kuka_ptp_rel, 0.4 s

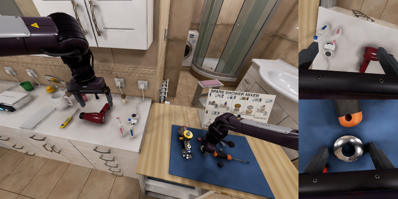R joints 78 57 -113 85 -56 -4 51, 459 -361 23, 0 0 -100, -92 40 0, 76. L joints 144 35 -133 101 -76 39 144, 486 225 401, 0 0 -100, 0 100 0, 110. Torso joints 833. Base. Camera 141 -1 732, 75 0 -66, 0 -100 0

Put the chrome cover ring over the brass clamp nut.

R: PTP_REL {A1 -0.03, A2 -0.14, A3 0.03, A4 -0.28, A5 -0.09, A6 0.21, A7 -0.09}
R: GRIP(35.5)
L: PTP_REL {A1 -0.04, A2 -0.06, A3 -0.01, A4 -0.09, A5 0.01, A6 0.02, A7 -0.03}
